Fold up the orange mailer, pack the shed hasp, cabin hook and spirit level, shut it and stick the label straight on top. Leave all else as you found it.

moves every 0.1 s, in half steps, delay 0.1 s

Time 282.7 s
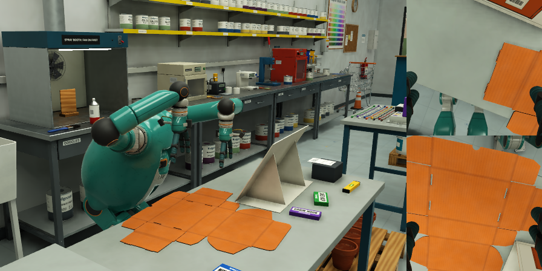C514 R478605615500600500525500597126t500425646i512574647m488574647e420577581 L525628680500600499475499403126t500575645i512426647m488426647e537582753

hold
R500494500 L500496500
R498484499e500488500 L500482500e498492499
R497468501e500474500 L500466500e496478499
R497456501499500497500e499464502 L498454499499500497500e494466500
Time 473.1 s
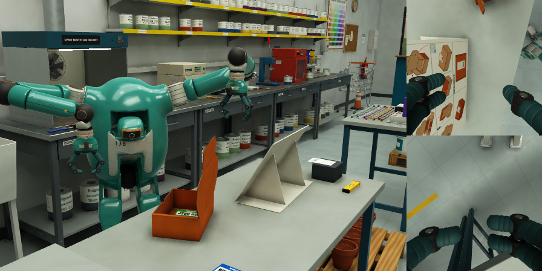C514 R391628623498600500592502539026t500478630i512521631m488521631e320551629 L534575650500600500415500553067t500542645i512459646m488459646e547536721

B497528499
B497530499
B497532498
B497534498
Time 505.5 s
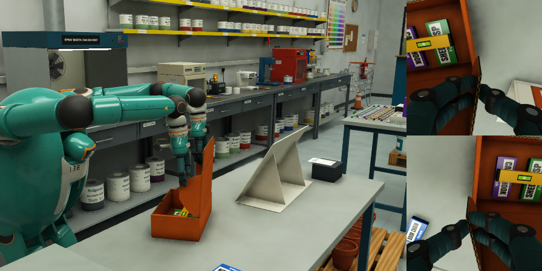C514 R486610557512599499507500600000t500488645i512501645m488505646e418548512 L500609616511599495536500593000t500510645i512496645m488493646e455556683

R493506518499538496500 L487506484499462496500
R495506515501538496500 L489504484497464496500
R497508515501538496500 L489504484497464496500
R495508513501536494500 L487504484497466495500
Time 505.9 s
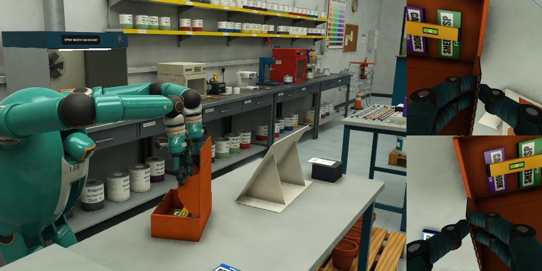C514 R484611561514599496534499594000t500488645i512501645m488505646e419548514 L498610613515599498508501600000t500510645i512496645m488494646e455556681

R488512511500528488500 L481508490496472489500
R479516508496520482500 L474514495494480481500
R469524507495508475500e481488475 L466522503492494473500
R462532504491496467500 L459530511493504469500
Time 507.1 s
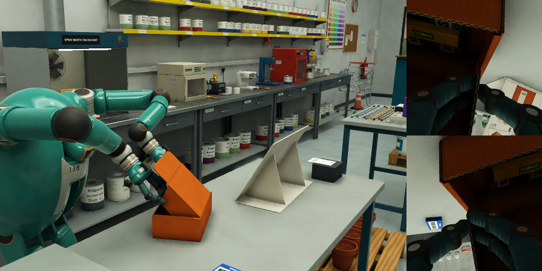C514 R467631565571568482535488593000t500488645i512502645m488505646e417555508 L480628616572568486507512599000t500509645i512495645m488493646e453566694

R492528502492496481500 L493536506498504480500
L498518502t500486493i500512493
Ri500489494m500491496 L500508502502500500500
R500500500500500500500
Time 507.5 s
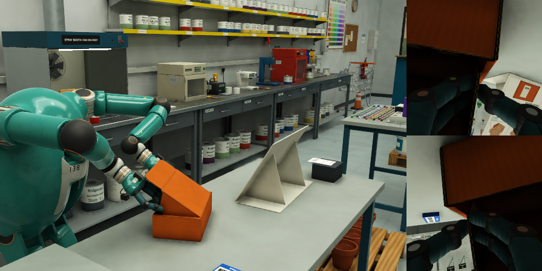C514 R466635565579559481531488594000t500488645i512502645m488504646e419564510 L478633617580558484511512599000t500509644i512495645m488493646e453574693

R500500500
hold
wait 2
L500500500500500500500
hold
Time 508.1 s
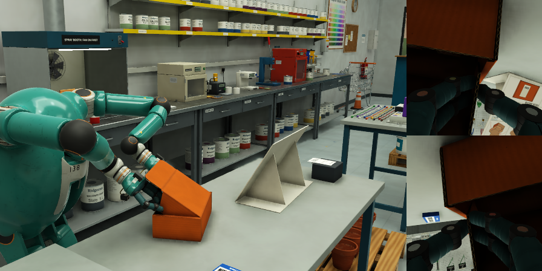C514 R466635565579559481531488594000t500488645i512502645m488504646e419564510 L478633617580558484511512599000t500509644i512495645m488493646e453574693

hold
hold
L500500500500500500500
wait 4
Rt500508496i500494497m500496498 Lt500493497i500507497m500506498
Rt500499500i500499500m500499500 Lt500501500i500501500m500501500
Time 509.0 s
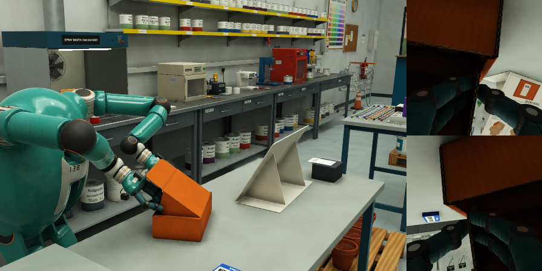C514 R466635565579559481531488594000t500488645i512502645m488504646e419564510 L478633617580557484511512599000t500509644i512495645m488493646e453574693

Rt500499500i500502500m500501500 Lt500501500i500498500m500499500
Rt500498500i500503500m500503500 Lt500502500i500497500m500497500
Rt500498500i500505500m500504500 Lt500503500i500496500m500496500
Rt500495499i500511500m500509500 Lt500505500i500492501m500493500
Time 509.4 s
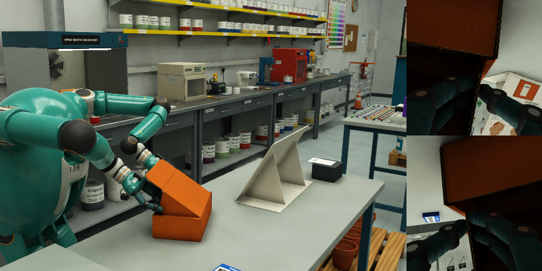C514 R466635565579559481531488594002t500485646i512503645m488506646e419564510 L478633617580558484511512599002t500512645i512494645m488491647e453574693

Rt500495500i500511501m500508501 Lt500506500i500493501
Rt500498500m500507501 Lt500504500i500494501
Rt500502500 Lt500501500
Ri500502501 Li500498500
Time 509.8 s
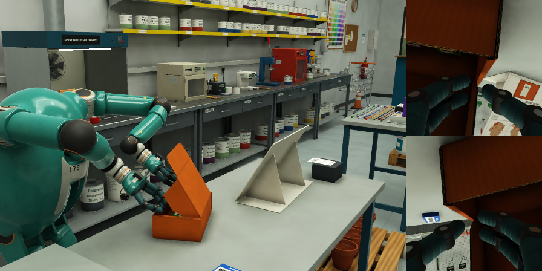C514 R466635565579559481531488594016t500480645i512513646m488514646e419564510 L478633617580558484511512599015t500518645i512486646m488485647e453574693

hold
Li500499500
Ri500501500
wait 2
R487490486504488518500t500492500i500509500m500509500 L483498506505504523500t500509500i500491500m500491500
R473478469509476535500t500483500i500517500m500517500 L467494517507508543500t500517500i500482500m500482500
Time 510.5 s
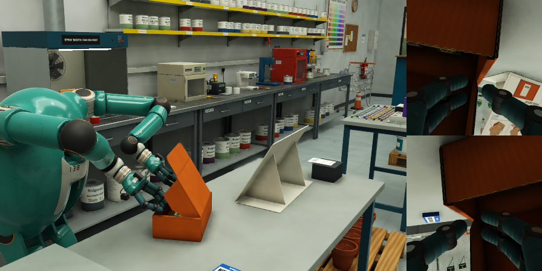C514 R466635565579559481531488594016t500483645i512516647m488516647e419564510 L478633617580558484511512599016t500517645i512484646m488484647e453574693

R470468445524474536500t500476500i500524500m500524500 L476482542491510547500t500524500i500476500m500476500
R475468428537480531500t500477500i500523500m500523500 L494478569476510544500t500526500i500473500m500473500
R482458422544492526500 L508474586467508538500t500527500i500472500m500472500
R490448424543504522500e374444446 L517474592465506530500t500527500i500472500m500472500
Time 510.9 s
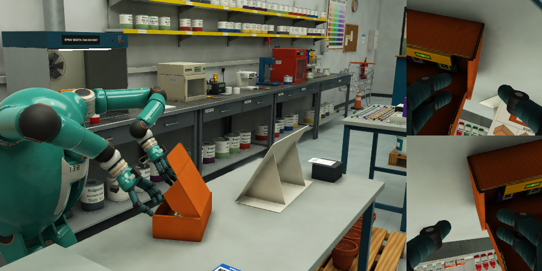C514 R460630555563578505519479596060t500460646i512538647m488538647e397550490 L473630625556579475513522597062t500541646i512461647m488461647e446563712

R502426449531520522500 L523482593475504519500t500523500i500476499m500476499
R511406475518534527500 L528490586488502509500
R513404493508540529500 L519500553t500507499
R515400501502542530500 Lt500503500i500497500m500497500
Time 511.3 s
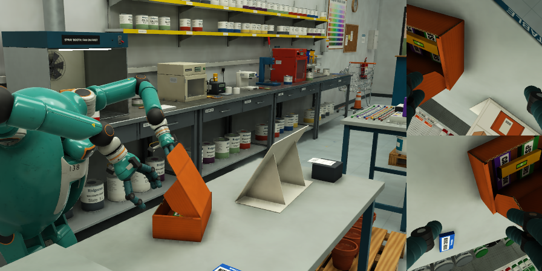C514 R459614543550585516537462585075t500453645i512546647m488545647e380538484 L478626645543580458512541590122t500570646i512431647m488431647e425554734

R513400503500544531500e535444542 L500500502t500502500
R511400504500544531500e538446547 L500500500500500500500t500501500
R513398503500544531500e539450551 L500500500
R513406501500540529500e539456551
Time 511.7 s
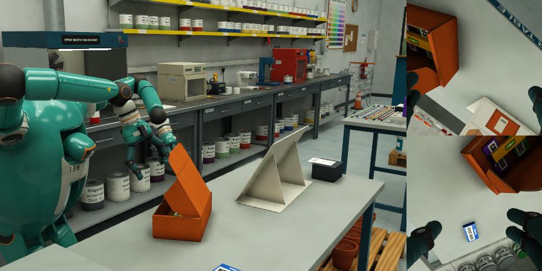C514 R462592542533594502570474566076t500453645i512546647m488545647e386527493 L479626647543580458512541590126t500573646i512428647m488428647e423553735

R508442500500526518500e524476536
Re509492512
R500502498
hold
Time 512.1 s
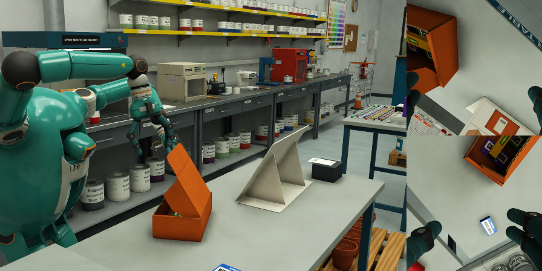C514 R464579543520598497585485551076t500453645i512546647m488545647e391521500 L479626647543580458511541590126t500573646i512428647m488428647e423553735

B501501500
B505505496
B513513489
B521521482
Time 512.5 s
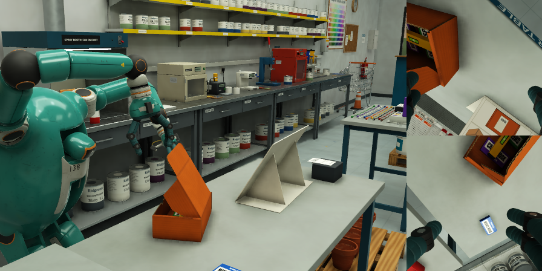C514 R464579543520598497585484551076t500453645i512546647m488545647e391520501 L479625647543580458512541590126t500573646i512428647m488428647e425553735

B525525479
B525524480
B520519484
B512512490
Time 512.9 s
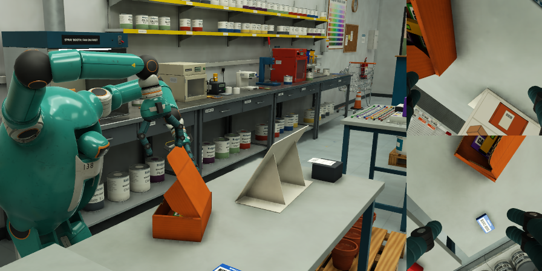C514 R472579544520598495588485546076t500453645i512546647m488545647e396521506 L494626648540580455517542589126t500573646i512428647m488428647e444553738

hold
L494496500500500500500
L496498499
R500500500
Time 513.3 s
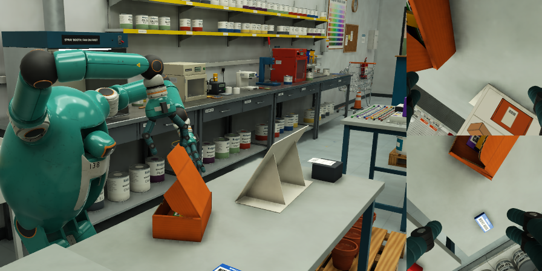C514 R474579544520598495588484544076t500453645i512546647m488545647e398520508 L497626647539580454519542589126t500573646i512428647m488428647e449553739

hold
hold
hold
hold
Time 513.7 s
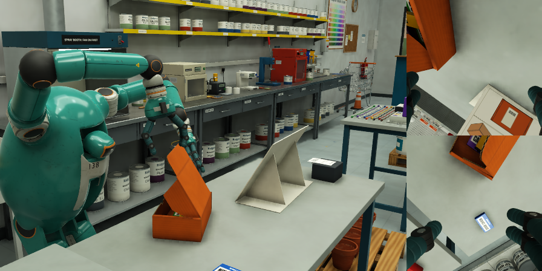C514 R474579544520598495588485544076t500453645i512546647m488545647e398520508 L497626647539580455519542589126t500573646i512428647m488428647e449553739

hold
hold
R523504535504516505500 L502498493495488526500
R547508569507532510500 L504494484488476551500
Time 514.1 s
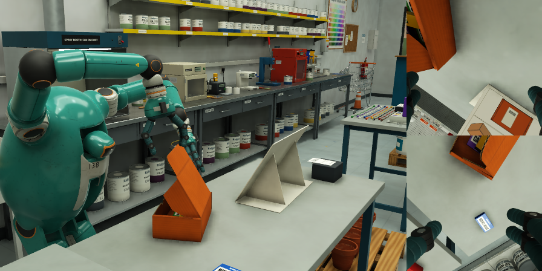C514 R475579545519598495589485543076t500453645i512546647m488545647e398520508 L497626647538581455516542589126t500573646i512428647m488428647e449553739

R558512585508538512500 L507492481484474561500
R558512583508538512500e578498581 L507494481485474563500
R553510580508536512500e573504585 L503492480487474562500
R551510581507536510500e569514586 L500492479484474561500
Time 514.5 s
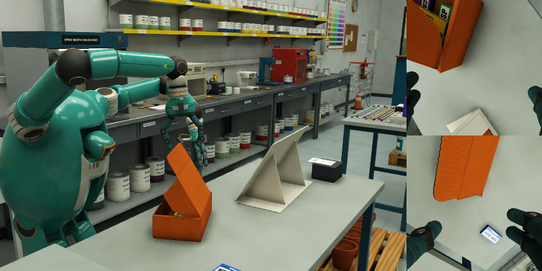C514 R487582563508600496599492515076t500453645i512546647m488545647e415520523 L498624643508586450477550583126t500573646i512428647m488428647e455553734

R551512581507532508500e563520586 L502492479484472561500
R546512580504528507500e554524586 L503494480484472561500
R540516578504522505500e544526581 L503496480485474563500
R535512577503516503500 L503494482484474561500
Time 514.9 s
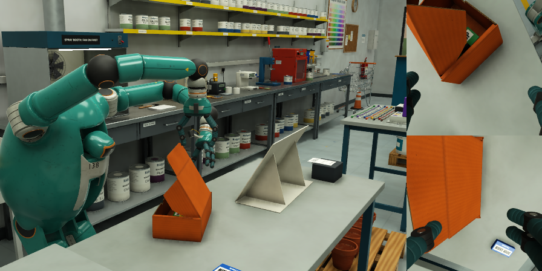C514 R497584581501600499600499491076t500453645i512546647m488545647e430524542 L498622638481577439439540569126t500573646i512428647m488428647e460558728

R530518575502510501500 L501498481486474560500
R525514570502506499500 L503496480486474560500e511560486
R514508542 L501496481484472561500e504578491
R504504515 L499500482484472561500e496582495
